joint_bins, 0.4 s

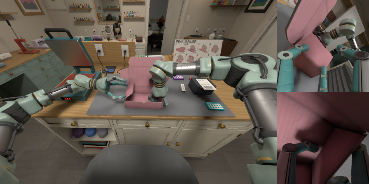R joints 104 24 -108 99 -119 101 -45, 517 -127 874, 11 -17 -98, -6 -98 17, 35, tips 0 -21 128, 24 15 133, -24 15 133. L joints 74 50 -80 90 -33 60 -112, 521 91 983, -2 -99 -11, -15 -11 98, 84, tips 0 51 146, 44 -26 146, -44 -22 147. Torso joints 265. Base. Head 1 41. Camera 107 3 1309, 75 1 -66, 2 -100 0

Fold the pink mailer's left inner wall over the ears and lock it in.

128 128 128 128 128 128 128 69 128 128 128 128 128 128 128 128 128 132 129 125 130 123 125 134 30 128 106 123 102 143 120 160 147 119 128 128 128 128 128 128
